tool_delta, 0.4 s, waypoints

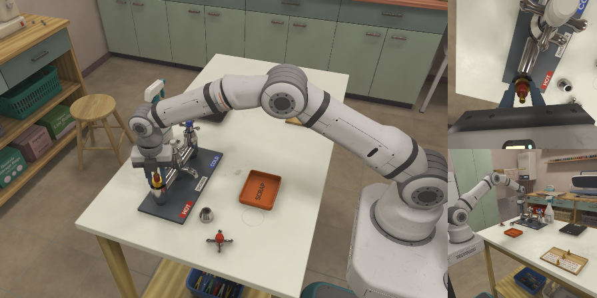R -213 785 754, 0 100 0, 100 0 3, 30. Base. Camera 900, -1 66 75, 100 1 0

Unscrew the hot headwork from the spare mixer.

R500500497501501404491 B500500500
